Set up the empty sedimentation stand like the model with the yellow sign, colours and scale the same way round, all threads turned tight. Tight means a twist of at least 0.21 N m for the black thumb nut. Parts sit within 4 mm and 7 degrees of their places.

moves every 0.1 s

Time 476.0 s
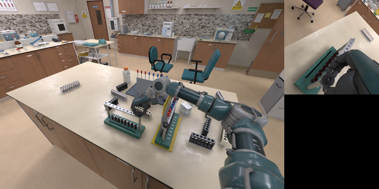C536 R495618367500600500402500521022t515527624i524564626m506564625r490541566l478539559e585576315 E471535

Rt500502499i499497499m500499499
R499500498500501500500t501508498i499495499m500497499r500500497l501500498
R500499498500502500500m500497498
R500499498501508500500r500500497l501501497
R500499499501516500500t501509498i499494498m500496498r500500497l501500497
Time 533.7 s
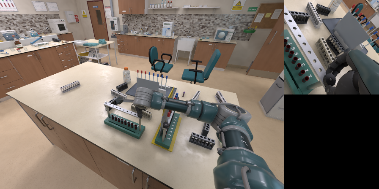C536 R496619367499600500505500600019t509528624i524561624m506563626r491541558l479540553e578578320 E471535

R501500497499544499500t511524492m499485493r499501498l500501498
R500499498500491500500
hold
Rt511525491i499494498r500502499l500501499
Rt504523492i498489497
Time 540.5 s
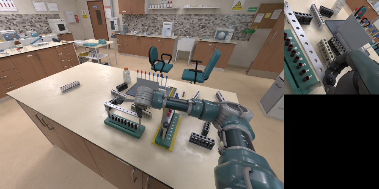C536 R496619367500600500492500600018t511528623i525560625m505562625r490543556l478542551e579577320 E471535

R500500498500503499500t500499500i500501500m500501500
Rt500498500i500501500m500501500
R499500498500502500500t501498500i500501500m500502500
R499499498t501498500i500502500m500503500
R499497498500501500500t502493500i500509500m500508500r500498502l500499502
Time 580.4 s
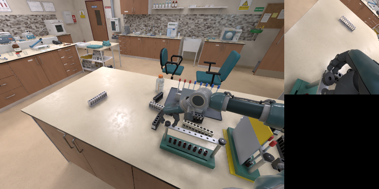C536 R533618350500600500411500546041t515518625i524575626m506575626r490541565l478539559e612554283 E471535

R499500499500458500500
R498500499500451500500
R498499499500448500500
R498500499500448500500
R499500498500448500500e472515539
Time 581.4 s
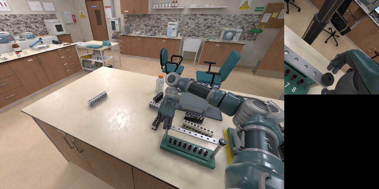C536 R533618349498600500469499405041t515518625i524575626m506575626r490540566l478539559e590568313 E471535

hold
R501499498
hold
hold
Rt500506500i500494500m500495500
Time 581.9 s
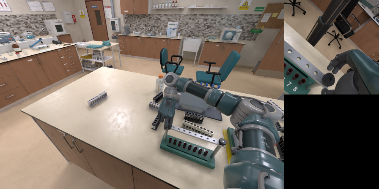C536 R533618350500600500472500404041t515518625i524575626m506575626r490540566l478539559e589569314 E471535

R499500498500501500500t500511500i500489500m500489500
R500499498500502500500t500513500i500487500m500487500
R500499498t500503499i500497499m500498499
R500499498501501500500t501506498i499497498m500498498r500500498
R499500498501501500500t502511497i499496498m500498498r500500497l500500497
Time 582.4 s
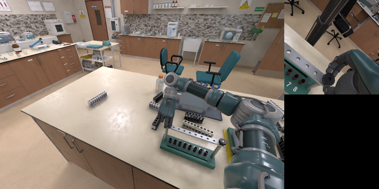C536 R533618350500600500470500405024t514527624i524565625m506566625r490540566l478539559e589568313 E471535

R499499498500502500500t502513497i499494499m500495499l501500497
R499499498500503500500m500496499r500500497
R499499498500509500500t502513497i499493499m500496499r500500497l501501498
R499499497500518500500i499493498l500501498
R499499498500535500500r500500497l500500498
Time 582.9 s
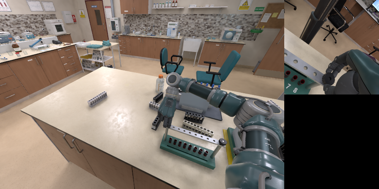C536 R533618350500600500456500410020t514529624i524564625m507563624r490540561l479540555e591568311 E471535

R500499498500549500500r500500497l500500498
R500499498501556500500
R499499498501557500500r500501497l500501498
R499499499501558501500
R499499499500557501500
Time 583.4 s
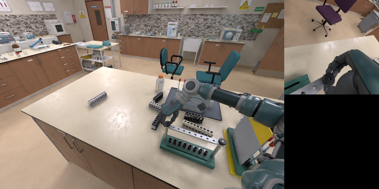C536 R533619350501600500401501487020t514529624i524563625m507563624r491541557l479541552e606560293 E471535

R499499498500550501500r499501499l500501499e518485468
R499499499501542500500
R499499499501538500500
R499499499501537500500r500501499
R499499499501537500500
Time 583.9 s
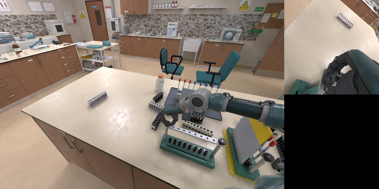C536 R533619350500600500422500562020t514529624i524564625m507563624r490542556l478542551e612554282 E471535

R499499499500537500500
R499500499500538500500
R499499499501540500500
R499499499501542500500
R498500500500548500500
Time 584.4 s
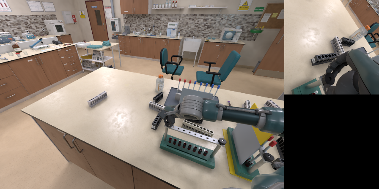C536 R533618350500600500481500598020t514529624i524564625m507563625r490543556l478542551e610556286 E471535

R499500500500554500500
R499500499500558500500
R499500499500555499500t505513496m499496498e465523545
R499499499500535499500
R499499499
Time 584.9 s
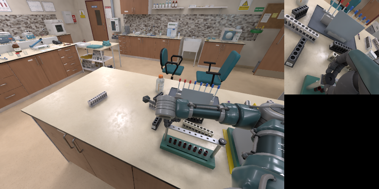C536 R534619350499600501565500576020t513528624i524563625m506563624r490543556l478542551e597567306 E471535

R499499499499502499500
R499499499
hold
Rt503510498i499495499m500498499
Rt501503500i500498500m500499500
R500499499500498500500t500499500i500501500m500501500
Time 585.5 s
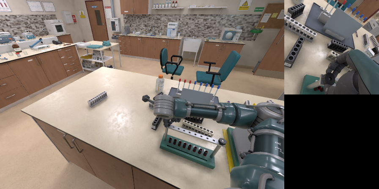C536 R533619350500600501566500575020t514528624i524564625m506563624r490543556l478542551e596567307 E471535

R500499498500494500500t500499500i500501500m500501500
R500500498499486499500t501499500i500502500m500502500
R499500497499471499500t501498500i500503500m500503500
R500499497500456500500t501495500i500506500m500506500r500499501l500499501
R500499497500449500500t501492500i500508500m500510501r500497503l500500503
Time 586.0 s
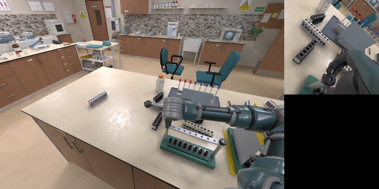C536 R533619349500600500531500595028t514525625i524568625m506567624r490542556l478542551e604562297 E471535

R501499497500448500500t500494500i500507500r500498506l501498505
R500499498500452500500t500497500l500499503
R499499499500455500500t500499500r500500503l501498505
R499499500500458501500r500500502
R500499501500462501500m501500500r500500502l501499503
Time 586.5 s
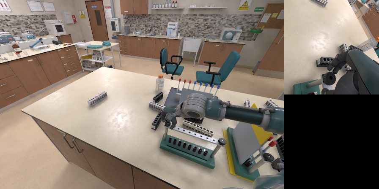C536 R533619349501600499447501585041t515519624i524574625m506575625r490540562l479539558e612553282 E471535

R500499500500464501500r500500502l500500502
R499499499500464501500r500500502
R499499500500463501500r500500502
R498499500501462501500
R498499499500457500500
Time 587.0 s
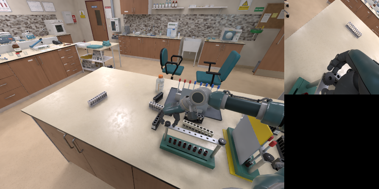C536 R534619350500600500406500534041t515519624i524574625m507575625r490540565l478539560e611555285 E471535

R499499499500452500500
R498499499500448500500
R498500499500447500500
R498500499500447500500e472519538
R499500498500448499500
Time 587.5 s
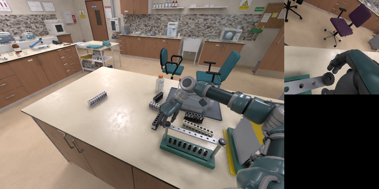C536 R533619350499600501417500445041t515519624i524574625m507575625r490540566l478539560e600565302 E471535

R499499497500448499500
R499500496500449499500e469511529
R500500497500464498500e478504520
R500500498500485498500
hold
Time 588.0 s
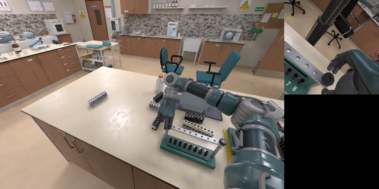C536 R533618350499600500472500404041t515519624i524574625m507575625r490540566l478539560e589568313 E471535

hold
hold
hold
Rt500505500i500495500m500496500
R500499498500501500500t500511500i500490500m500490500
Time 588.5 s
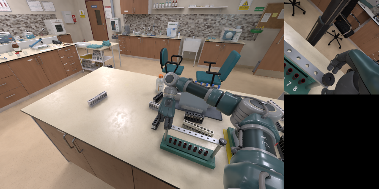C536 R533618350500600500472500404040t515519625i524574625m507574625r490540566l478539560e589568314 E471535

Rt500512500i500488500m500488500
R500499498501502500500t500506500i500495500m500494500
Rt501504499i500499499m499499499l500500499
R499500498500501500500t501508497i499498498m499499498r500500497l501500497
R499500498500501500500t501510497i499496499m500497498
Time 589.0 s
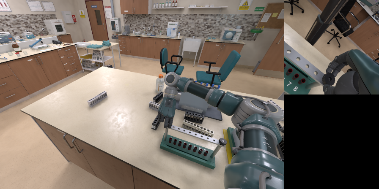C536 R533618350500600500469500405023t515528624i524565625m506565625r490540565l478539559e589568313 E471535

R499499498500503500500i499496499r500500497
R499498497500509500500t501511497i499494499m500496499r500500497l501500498
R499499497500518500500l501500498
R499499498500535500500t502512497r500500497l500500498
R499499498500549500500r500500497l500500498
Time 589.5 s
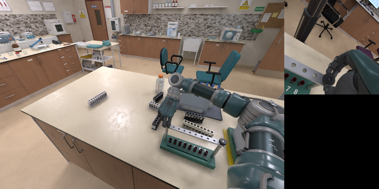C536 R533618349500600500443500418021t514528624i524564625m506564624r490540561l479539555e594567308 E471535

R499498498501556500500l500500498
R499498498501557500500
R499499499501558501500r500501498l500501498
R499499499501556501500
R499498499501549501500
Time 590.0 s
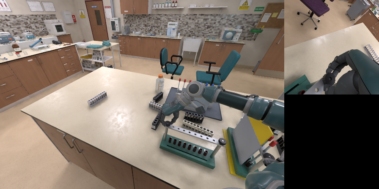C536 R533619350501600500400501508021t514529624i524564625m506564624r491540557l479540552e609558289 E471535

R499499499501542501500m500496499r499501499l500501499
R499499499501539500500
R499499499500538500500e505493488
R499499499500537500500r500502499l500501499
R499499499500536500500
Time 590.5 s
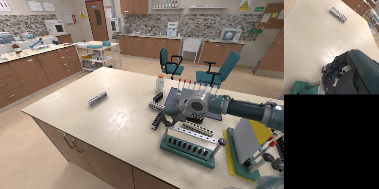C536 R533619350500600500431500572021t514529624i524564625m506564625r490541556l478541551e612553282 E471535

R499499499500538500500
R499499499501540500500
R499499499501543500500
R499500499500549500500
R500500499500554500500
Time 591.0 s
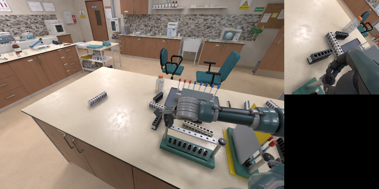C536 R533619350499600500500500600020t514529624i524564625m506564625r490543556l478542551e608558290 E471535

R500500499500557500500
R500500498500554499500
R499499498499535499500e476514528
Rt504511497m500496498
hold
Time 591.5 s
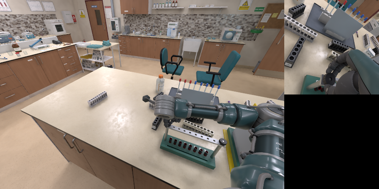C536 R533619350499600501566500575020t513529624i524564625m506564625r490543556l478542551e597568306 E471535

hold
Rt503509498i499496499
R500499498500501499500t502510498i499495499
Rt501505499i500498499m500498499
R500500498500499500500t500501500i500499500m500500501
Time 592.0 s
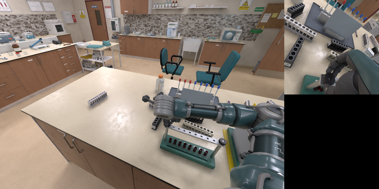C536 R534619350500600500566500575021t515528624i524565625m506564624r490543556l478542551e596568307 E471535

R500500499500496500500t500499500i500501500m500501500
R500499498500491500500t500498500i500502500m500502500
R499500498500479500500t500498500i500503500m500503500
R499500498500463500500t500498500i500503500m500503500
R500499497500452500500t500493500i500508500m500508500r500499504l500498503
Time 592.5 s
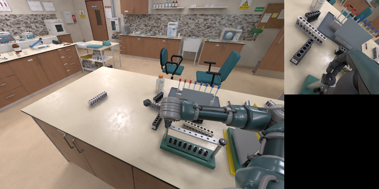C536 R533619349500600500539500592027t515525624i524568625m506567625r490543556l478542551e603564299 E471535

R500498497500448500500
R499498498500449500500r500498507l501498506
R499499499501453500500m500502501
R499499500500457501500r500500504
R499499500500461501500r500500502l500500502
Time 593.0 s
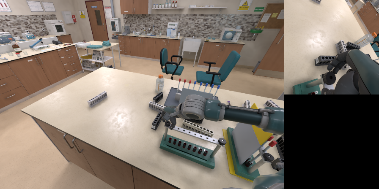C536 R533619349501600499454501589040t515519624i524574625m506574625r490541563l479540557e612553283 E471535

R499498500500464501500r500500502l500500502
R499498500500465501500
R500499500500465501500r500500502
R499499500501464501500l500500501
R498499499501462501500
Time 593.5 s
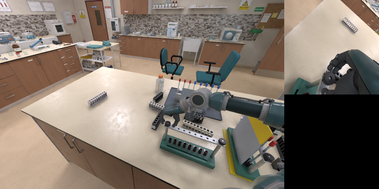C536 R534619350500600500409500542040t515519624i524575625m506574626r490541566l478539559e611553284 E471535

R498499499500456500500
R498499499500450500500
R498499499500448500500
R499500499500447500500r500499500
R499500499500447499500
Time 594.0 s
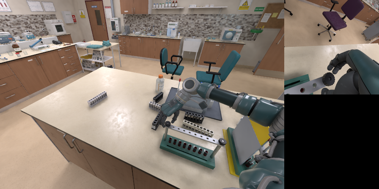C536 R533619350499600501410500457040t515519624i524575625m506574626r490541566l478539559e603564299 E471535

R499500498500448499500e469517535
R499500497500448499500
R499499496500452499500
R499499497500471498500
R500500498500490498500
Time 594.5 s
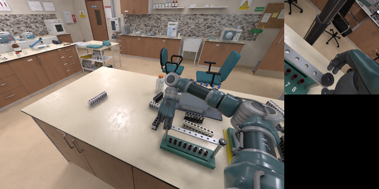C536 R533618349499600500471500404040t515519624i524575625m506574626r490540566l478539559e589570313 E471535

hold
hold
hold
Rt500501500m500499500
Rt500506500i500494500m500493500
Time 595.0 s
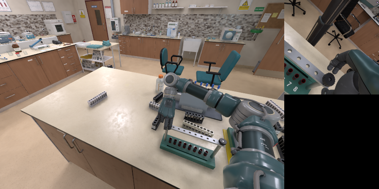C536 R533619350500600500472500404040t515519624i524575625m506574626r490540566l478539559e588571313 E471535

R499499498501501500500t500512500i500489500m500488500
Rt500512500i500488500m500488500
R500499498500501500500t500507500i500495500m500494500
R500499498500501500500t500498500i500495500m500496500
R500499498500502500500t501505498i499498499m500498498
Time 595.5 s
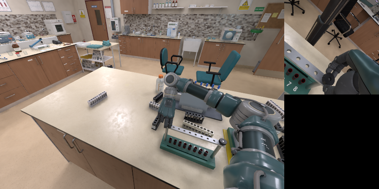C536 R533619350500600500470500405022t515527625i524564626m506563626r490540566l478539559e589570313 E471535

Rt501510497i499496499m500496498r500500498l501500498
R500500499500503500500t502516496i499495498m500495497r500500497
R499499498500509500500l501501497
R499499498500519500500i499494499m500494498r500500497
R499499498500535500500t502513497r500500497l500500498
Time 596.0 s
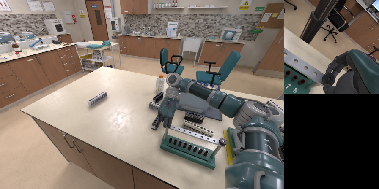C536 R533619350500600500456500410019t514529624i524564625m506562625r490540563l479540556e591570311 E471535

R500499498500549500500i499494498r500500497l500500498
R500499498500555500500
R499499498501557500500r500500497l500501498
R499499498501558500500
R500499498501556501500
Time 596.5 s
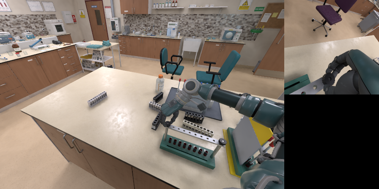C536 R533619350501600500401501487019t514528624i524563625m506562625r490540559l479541554e606560293 E471535

R499499498501550501500t504513496r500501498l500501498e518482468
R499499498501543501500
R499499498501539501500
R499499498500537500500r499501499l500500499
R498499498500535500500
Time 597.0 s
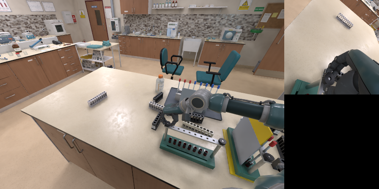C536 R533619350500600500422500562019t515529624i524564625m506562625r490541557l478542552e612553282 E471535

R498499498501535500500
R499499498501537500500t503513497r500502499
R499499498501539500500
R498499498500541500500
R498499498500547499500
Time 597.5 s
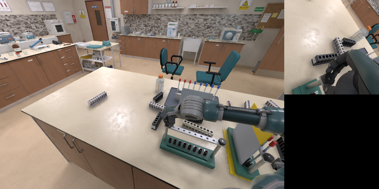C536 R533619350499600499479500598019t515529624i524564625m506562625r490543556l478542551e610555286 E471535

R498500498500554499500
R498500498501557500500
R498499498500555499500
R499499498500537499500
R499499499500515498500
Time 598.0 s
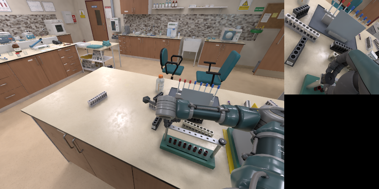C536 R534619349499600500564500577019t514529624i524564625m506562625r490543556l478542551e597569305 E471535

R499499498500503499500
hold
Rt502510498i499495499
Rt501504499i500498499m500498499
R499499499500498500500t500499500i500501500m500501500
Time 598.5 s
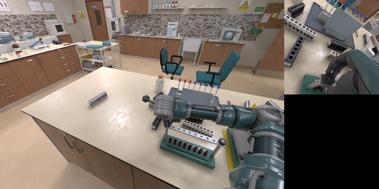C536 R533619350500600500566500575020t515528624i524564625m506563625r490543556l478542551e596570306 E471535

R499499499500494500500t500499500i500501500
R499499498500488500500t500498500i500502500m500502500
R499500498500471500500t500498500i500502500m500503500
R499500498500453500500t500495500i500505500m500507500r500500501l500500501
R500499497501444500500t500492500i500509500m500512499r500498504l501498503
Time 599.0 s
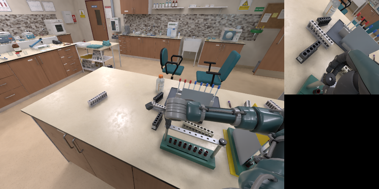C536 R533619349500600499519501598030t515524624i524569625m506568626r490543556l478542551e604563297 E471535

R500498497501443500500t500494500i500507500r500499503l501497504e526468454
R500498498501450500500m500505500r500498506l500499503
R500498500500458501500r500499505l501498503
R500500500500462500500r500500504l500500504
R500499500500464501500m500499500r500500502
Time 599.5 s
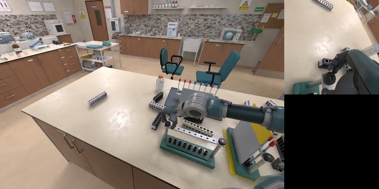C536 R533619349501600500440501580041t515519624i524574625m506576625r490541564l479539557e612552282 E471535

R499499500500466501500r500500502l500501503
R499499500500467501500
R499499499500465500500r500500502
R499499499500461500500
R499499499500459500500
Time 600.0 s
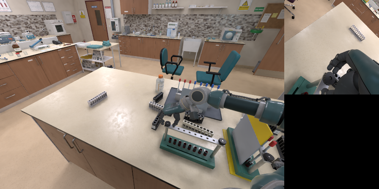C536 R534619350501600500404501527041t515519624i524574625m506575625r490540566l478539560e611554285 E471535

R498500499500455501500
R498500499500448500500i499500500
R498499499500444500500
R498499499500443500500
R499500498500442499500
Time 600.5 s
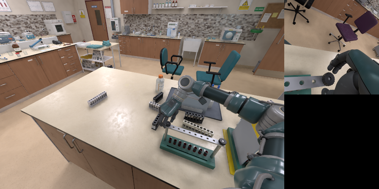C536 R533619350499600500424500435041t515519624i523575625m506575625r490541566l478539560e600566302 E471535

R499501497500442499500e464519536
R499500497500457499500
R499499497500480499500
R501499497
hold
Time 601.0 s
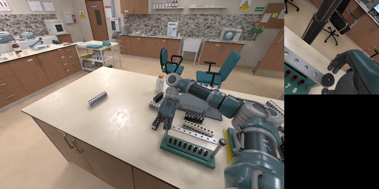C536 R533619349499600500464500407041t515519624i523575625m506575625r490541566l478539560e590571312 E471535

hold
hold
Rt500504500i500497500m500497500
R499500499500501499500t500509500i500492500m500491500
Rt500512500i500489500m500488500
